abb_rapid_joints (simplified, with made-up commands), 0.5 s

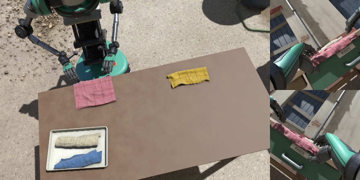R joints 8 49 -49 111 -95 -38 130, 479 -115 801, 80 29 -52, 49 17 86, 53, tips 15 13 125, 21 81 126, 4 81 125, -12 82 122, -27 84 109. L joints -15 11 -12 111 -25 11 30, 481 98 804, 80 -30 -52, -49 18 -85, 54, tips 15 -13 125, 21 -81 125, 4 -81 125, -12 -82 122, -28 -83 110. Torso joints 229. Base. Camera 1298 234 2154, -42 2 -91, 20 98 -7
T_ROB_R: MoveAbsJ [8.2,49.4,-49.3,110.6,-94.6,-38.2,129.7], v10, fine, tool0;
T_ROB_R: g_MoveTo 53.4;
T_ROB_R: Set_thumb [15.1,12.6,124.7];
T_ROB_R: Set_index [20.9,80.9,125.6];
T_ROB_R: Set_middle [3.7,81.2,125.4];
T_ROB_R: Set_ring [-12.2,81.8,121.7];
T_ROB_R: Set_little [-27.3,84.0,109.0];
T_ROB_L: MoveAbsJ [-14.9,10.5,-11.9,110.7,-24.8,11.1,30.1], v10, fine, tool0;
T_ROB_L: g_MoveTo 53.7;
T_ROB_L: Set_thumb [14.6,-12.6,124.6];
T_ROB_L: Set_index [21.1,-81.2,125.2];
T_ROB_L: Set_middle [4.0,-81.5,125.3];
T_ROB_L: Set_ring [-12.4,-81.9,121.8];
T_ROB_L: Set_little [-27.5,-83.4,109.7];
Set_torso [228.6];
Set_base [0.0,0.0,0.0];

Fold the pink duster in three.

T_ROB_R: MoveAbsJ [12.5,46.5,-50.9,104.0,-99.9,-38.5,135.7], v60, fine, tool0;
T_ROB_R: Set_thumb [15.2,13.2,124.7];
T_ROB_R: Set_index [20.8,81.1,125.6];
T_ROB_R: Set_ring [-12.2,81.9,121.7];
T_ROB_R: Set_little [-27.2,83.8,108.7];
T_ROB_L: MoveAbsJ [-10.4,8.5,-11.1,104.4,-24.5,15.3,29.4], v60, fine, tool0;
T_ROB_L: g_MoveTo 54.1;
T_ROB_L: Set_thumb [14.7,-12.4,124.6];
T_ROB_L: Set_index [21.1,-81.4,125.2];
T_ROB_L: Set_middle [4.1,-81.7,125.3];
T_ROB_L: Set_ring [-12.4,-82.1,121.9];
T_ROB_L: Set_little [-27.4,-83.4,109.7];
Set_base [0.0,0.1,0.0];
